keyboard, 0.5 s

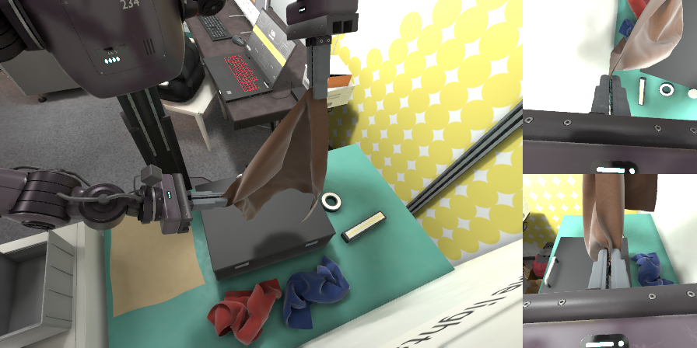R -60 474 265, 88 37 31, 36 -8 -93, 3. L 101 241 332, 14 86 -48, -32 50 81, 2. Base. Camera 848, 5 82 58, 100 -6 0

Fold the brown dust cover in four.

R> d48 f34 s7 i7 l8 x3 L> a10 r4 s30 i1 q1 l1 x2
